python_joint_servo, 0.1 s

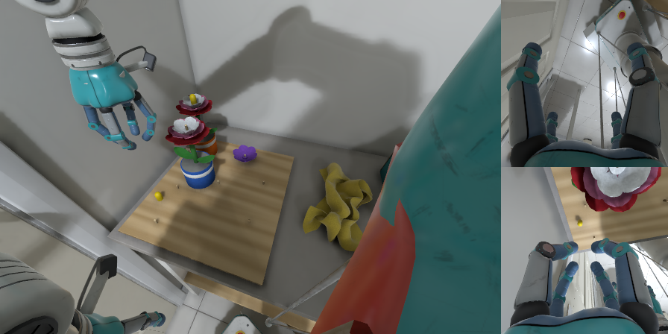R joints 67 32 -72 82 75 -82 -85, 487 -121 212, 0 1 -100, -84 55 1, 29, tips 0 -21 123, 21 0 123, 0 21 123, -21 0 123. L joints 20 11 -62 102 21 -110 164, 248 84 73, -3 18 -98, 8 -98 -18, 126, tips 0 73 123, 73 0 123, 0 -73 123, -73 0 123. Torso joints 613. Base. Head -48 46. Camera 130 -59 428, 47 -51 -72, -74 -67 0
right.servo_j([1.175, 0.556, -1.262, 1.425, 1.304, -1.426, -1.483])
right.gripper.move(0.029)
right.move_thumb(0.000, -0.021, 0.123)
right.move_index(0.021, 0.000, 0.123)
right.move_middle(0.000, 0.021, 0.123)
right.move_ring(-0.021, 0.000, 0.123)
left.servo_j([0.348, 0.199, -1.077, 1.775, 0.364, -1.918, 2.863])
left.gripper.move(0.126)
left.move_thumb(0.000, 0.073, 0.123)
left.move_index(0.073, 0.000, 0.123)
left.move_middle(0.000, -0.073, 0.123)
left.move_ring(-0.073, 0.000, 0.123)
torso.move(0.613)
base.move(0.000, 0.000, 0.000)
head.move(-0.830, 0.807)

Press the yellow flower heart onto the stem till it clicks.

right.servo_j([1.149, 0.468, -1.301, 1.313, 1.268, -1.363, -1.637])
right.gripper.move(0.028)
